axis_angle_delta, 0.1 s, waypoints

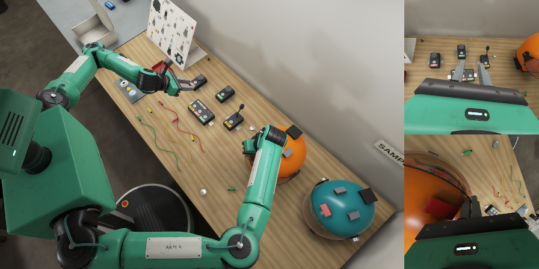R 653 -132 219, -24 26 -93, -86 38 33, 4. L 575 248 300, 76 0 -65, 0 -100 0, 33. Base. Camera 412 -460 1205, 10 45 -89, 89 -44 -12

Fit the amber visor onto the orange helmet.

right position: 0.1 0.1 0.0; rotation: 0.08 -0.98 -0.18 0.1; gripper: 1.6
left position: 0.0 -0.1 0.0
base: 0.0 0.0 0.0
